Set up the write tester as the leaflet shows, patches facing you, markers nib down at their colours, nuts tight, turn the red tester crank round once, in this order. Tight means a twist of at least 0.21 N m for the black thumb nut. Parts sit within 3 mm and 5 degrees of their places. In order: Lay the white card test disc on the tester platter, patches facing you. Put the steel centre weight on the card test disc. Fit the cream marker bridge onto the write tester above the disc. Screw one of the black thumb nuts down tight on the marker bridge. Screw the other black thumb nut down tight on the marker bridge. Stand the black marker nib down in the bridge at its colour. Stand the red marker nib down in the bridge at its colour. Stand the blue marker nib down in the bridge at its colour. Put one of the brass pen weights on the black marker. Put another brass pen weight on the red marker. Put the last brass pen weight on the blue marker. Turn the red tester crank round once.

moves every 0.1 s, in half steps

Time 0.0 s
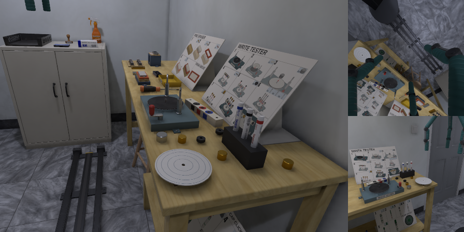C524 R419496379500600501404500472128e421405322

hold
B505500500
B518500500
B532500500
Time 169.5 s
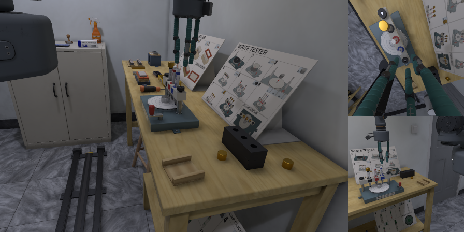C524 R514528433500600501581499559041e472426401

R542504406498474500500
R542512408498474502500
R539522410500474502500
R539536414500472500500
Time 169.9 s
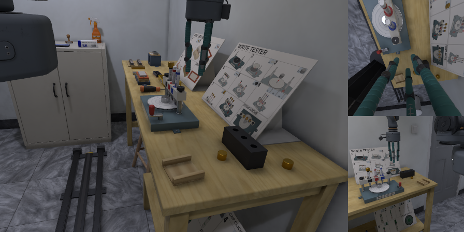C524 R523531413500600501567499574041e479424391

R537548420500472500500
R534560425498472500500
R529570432498474500500
R528574436500474498500
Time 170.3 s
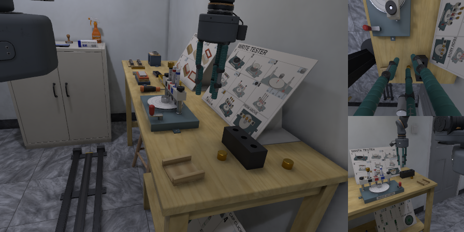C524 R531544396500600500550500587041e489429384

R528574436500474498500
R528574436500476498500
R530572436500474498500
R530572436500474500500
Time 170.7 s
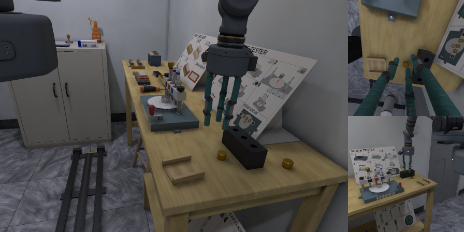C524 R537560381500600500532500595041e501440376

R527568442500476500500e542554463
R515542464500486498500e519538477
R504512489
hold
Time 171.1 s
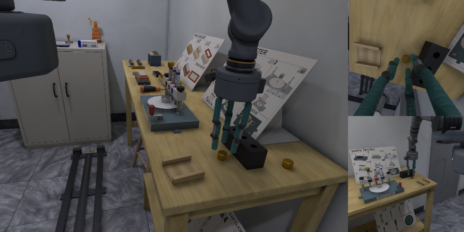C524 R541570373500600501521499598041e506448371

hold
R502526498
R500550498
R498540500
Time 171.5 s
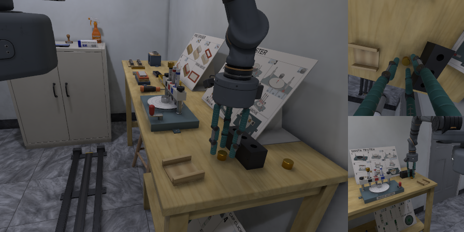C524 R540576373500600500521500598041e508452371

R500514500
R500502500
hold
R500500500500500500479
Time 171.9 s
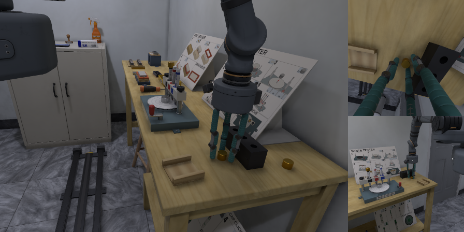C524 R540577373500600500521500598041e508454371

hold
R500500500
hold
hold
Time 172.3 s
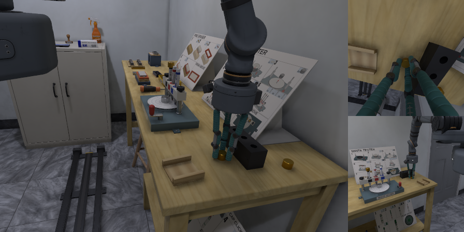C524 R540577373500600500521500598026e508454371

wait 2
R500500500500500500505
R500500500500500500504
hold
R500498500
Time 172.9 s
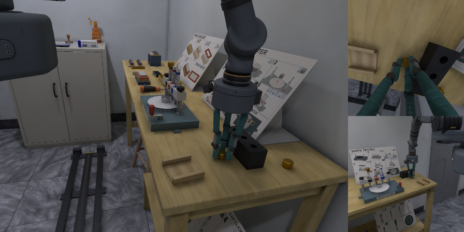C524 R541577373500600500521500598025e508454371

R500486500
R497470504
R487446524
R479426545
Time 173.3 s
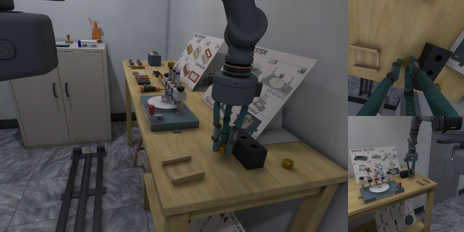C524 R540571375501600501521499598025e506448372

R473416556
R473416558
R476418554500502502500
R476418554
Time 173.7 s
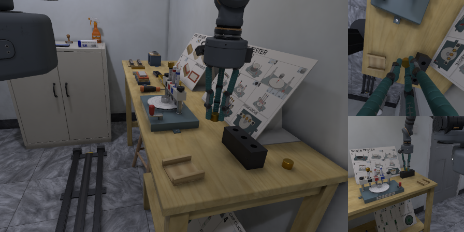C524 R534552387501600500522499598025e495434379

R475420558
R472422562
R469432569
R465444577
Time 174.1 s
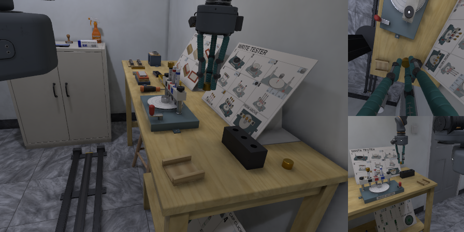C524 R528535401501600500522499598025e484424386

R464460583500502502500
R461474590
R460488594
R458496594
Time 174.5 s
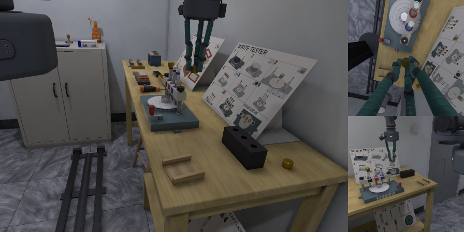C524 R519529421500600500523500597025e477423395

R458500594
R458502594500502498500
R460500594
R461500588
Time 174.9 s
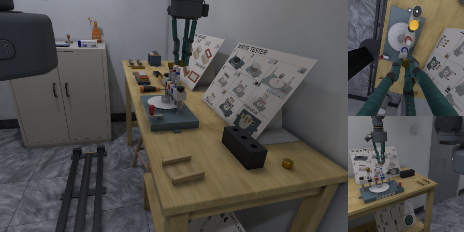C524 R510529442500600499524500597025e471427407

R476500552
R493500517
R502498498e496506497
hold
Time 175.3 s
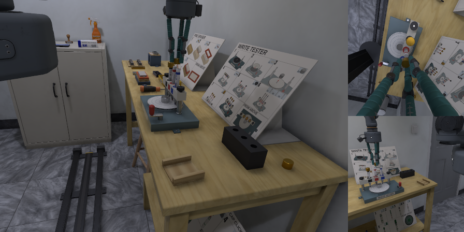C524 R507529449500600500524500597025e469429410

hold
hold
hold
hold
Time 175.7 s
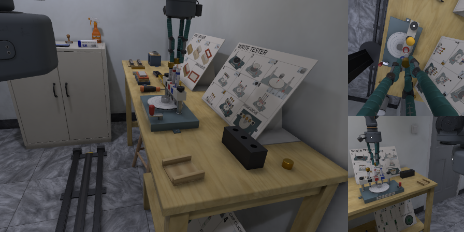C524 R507529449500600500523500597025e469429410

hold
hold
hold
R502500498
hold
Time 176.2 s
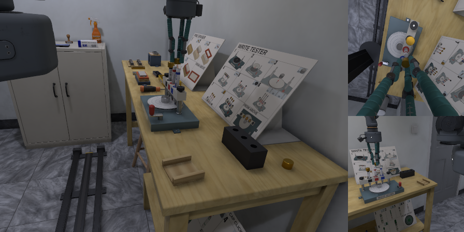C524 R507529449500600500523500597025e469429410

hold
hold
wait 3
R489506514497500493500
R481514525492500486500
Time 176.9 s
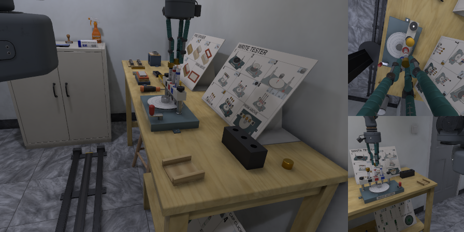C524 R506530450503600499524500597025e468430411

R484514519492500488500
R494512509
R502508500
R503504496502500500500
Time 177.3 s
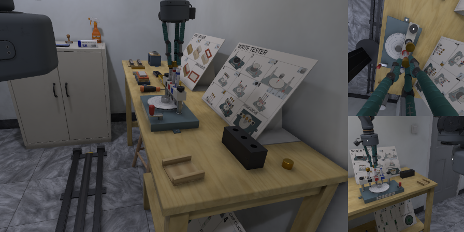C524 R505532452507600496524502597025e465432415

R503502496
R503500496
R504502499
R502504500
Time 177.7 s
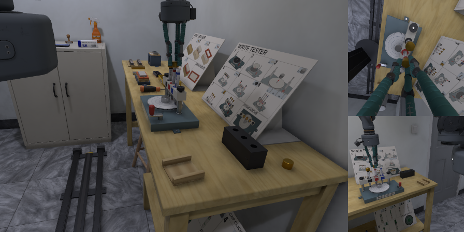C524 R505533452507600497524502597025e465432414

hold
hold
R498500500
hold
hold
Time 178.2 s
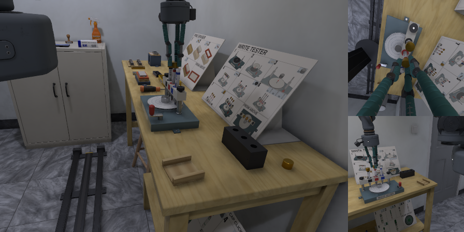C524 R505533452507600497524502597025e465432414

R498504502505500507500
R495506503508500514500
R498508502506500511500
R500508502
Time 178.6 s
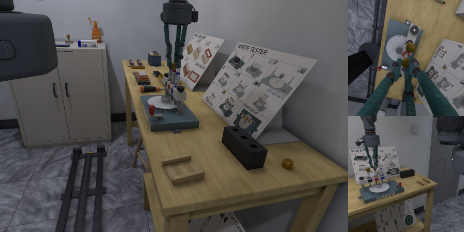C524 R504534452501600500524500597025e468433413

R496506501
R496504501500500500511
hold
hold
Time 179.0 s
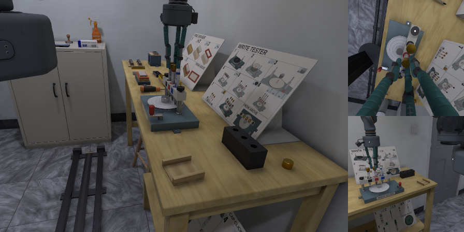C524 R504535452500600500524499597030e469433413

hold
R500494498
R500470498
R505450495500500500505
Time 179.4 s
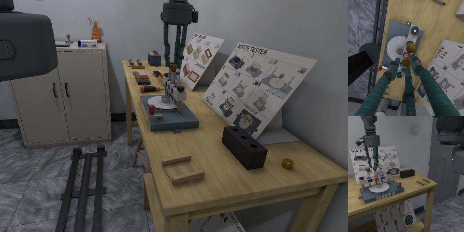C524 R504532452500600501524499597036e468432413

R529454467
R553474437
R568496421
R570512420
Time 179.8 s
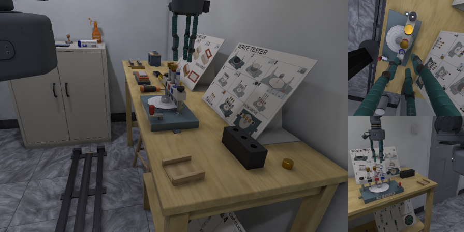C524 R514526440501600501524499597041e473427405

R565524425
R563534426
R563538426500502500500
R565536427
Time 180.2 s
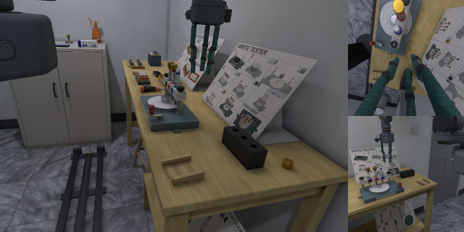C524 R528533424500600501524499597041e484429397

R563536424
R563536426
R563536426
R564536429
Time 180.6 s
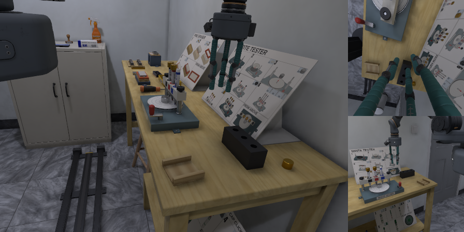C524 R542541407500600500524500597041e497434389

R565536427500502498500
R562536428e549536458
R565536427e551544457
R565536427
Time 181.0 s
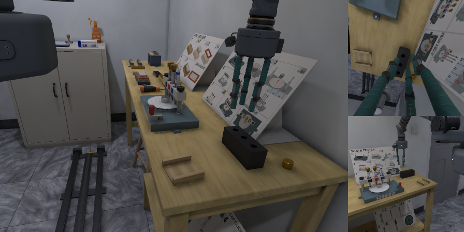C524 R556549391500600500525500597041e509442379

R565538427
R564540429
R567544435500502498500
R570552444
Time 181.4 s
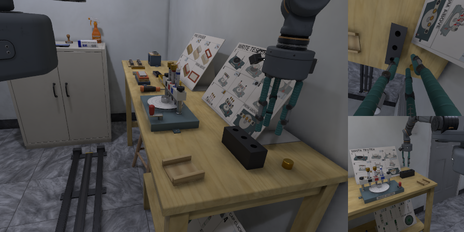C524 R571558375500600500526500597041e521453369

R572560454
R567560466
R542538481
R515512495
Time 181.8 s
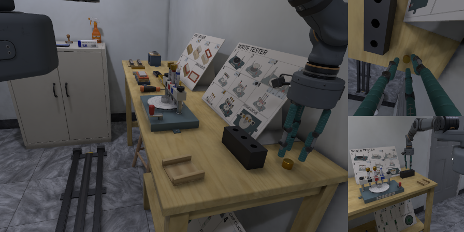C524 R584570367499600500526500597041e531469361

R501498504500500498500
hold
hold
hold
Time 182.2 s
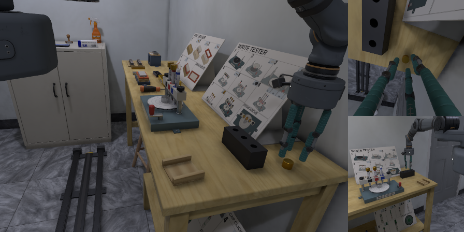C524 R584570367500600500526500597041e531469361

hold
R500526500
R500550498
R503542496
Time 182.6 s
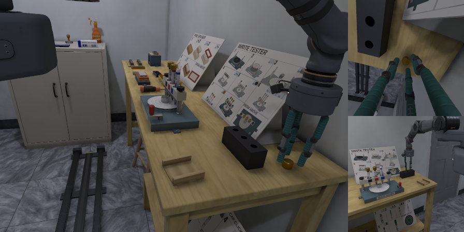C524 R584575367500600500526500597041e532474360

R502518498
hold
hold
hold
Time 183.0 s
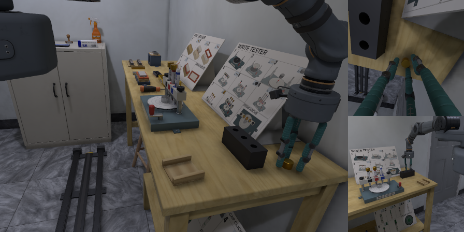C524 R584577367500600500526500597041e532476360

R502502500500500500479
hold
hold
hold
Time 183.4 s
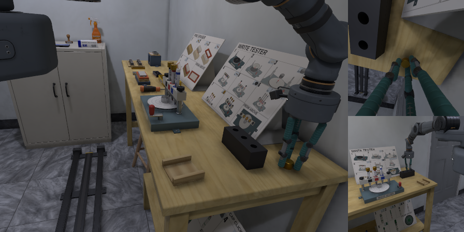C524 R584577367500600500526500597026e532476360

hold
hold
R500498500500500500493
R500486500
R495470503
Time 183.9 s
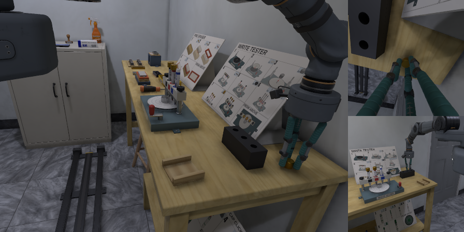C524 R584576367500600500526500597025e532475360

R479450525
R463436548
R448434561498502502504
R439444564
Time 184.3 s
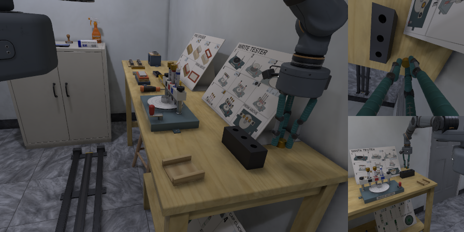C524 R577564375501600501527499596025e526461368

R433454565500500502500
R429460564e440454550
R429464564e438458547
R427464566500502502500e445454545
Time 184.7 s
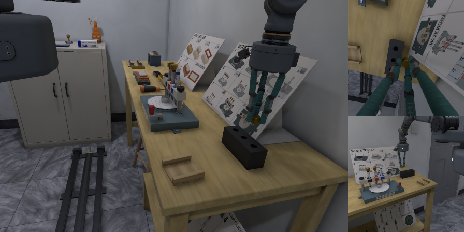C524 R562555390501600501527499596025e513449378

R429466564
R429466564
R427464564
R427464564
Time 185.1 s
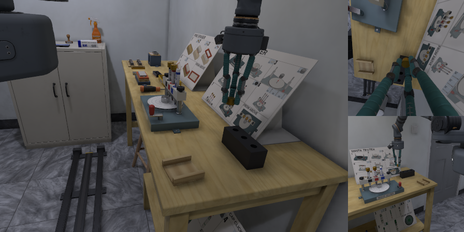C524 R547547404501600501528499596025e500439388

R427466566
R429466564498502502500
R429464564
R429464564
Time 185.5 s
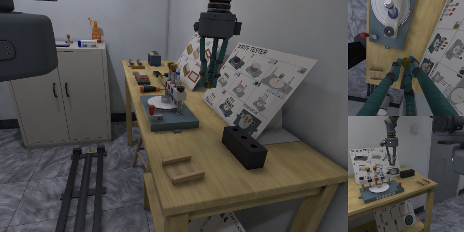C524 R531539419501600500529500596025e487432396

R429464564
R429466564
R431466564
R434468559
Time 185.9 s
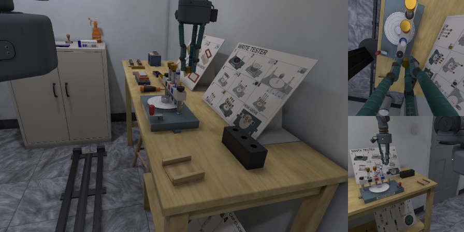C524 R515531433500600500529500596025e474426402

R459480535500502500500
hold
hold
hold
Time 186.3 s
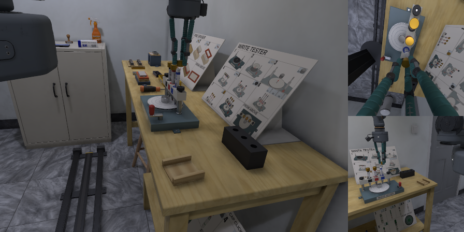C524 R510529438501600500529500596025e470425404

hold
hold
R498500502
hold
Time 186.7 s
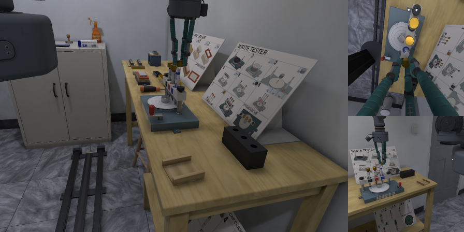C524 R509529438500600500529500596025e470425404

hold
hold
hold
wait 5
R495506513509500496500
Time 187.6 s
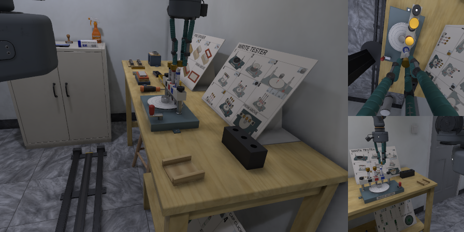C524 R510529438501600501529498596025e470425404

R489514524514500492500
R488512518509500494500
R495510507
R502508500
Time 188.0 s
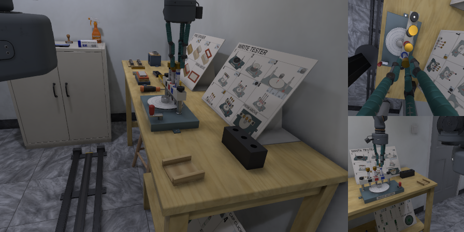C524 R508532441504600507529492595025e467425404

R502506500
R503502505
R503500507
R502502502
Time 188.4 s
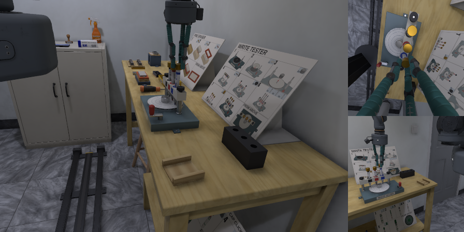C524 R508532442504600507529492595025e468426405

R500504498
hold
R500500500
hold
hold
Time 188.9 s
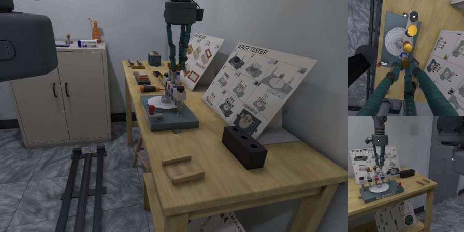C524 R508533442504600507529492595025e468426405

R498502498493500505500
R497506493486500508500
R497510493489500506500
R496508497
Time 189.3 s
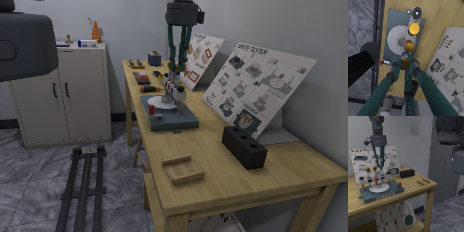C524 R508534441500600500530500596025e470428407

R496504499
R496504497500498500511
hold
R502504500500500500500
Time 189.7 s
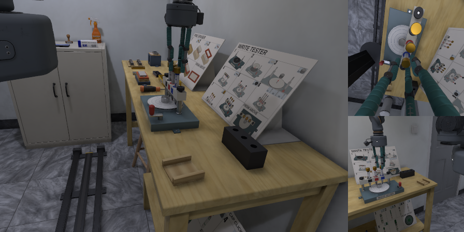C524 R507535441500600500529500596036e470429407

hold
R500494500
R500474500
R500456500e486482489
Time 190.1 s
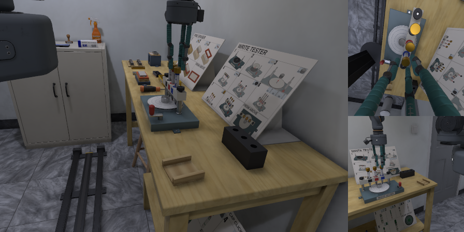C524 R508532441500600500529500596036e470428407

R500466500
hold
hold
hold
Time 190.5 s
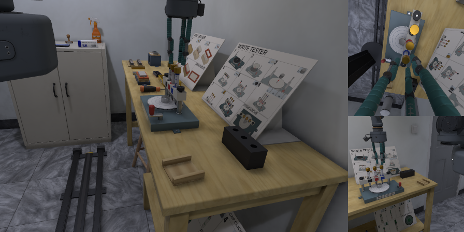C524 R508529441500600500529500596036e469426406

hold
R474492465500494500496
R450488428500490500500
R441502416500488500500
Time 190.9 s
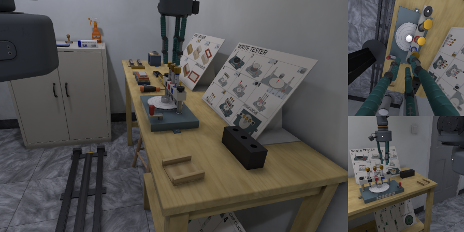C524 R501527431501600501524499597032e464421401

R444528418500486500500
R455560435500486502500
R463582446498486502500
R468590453498488500500
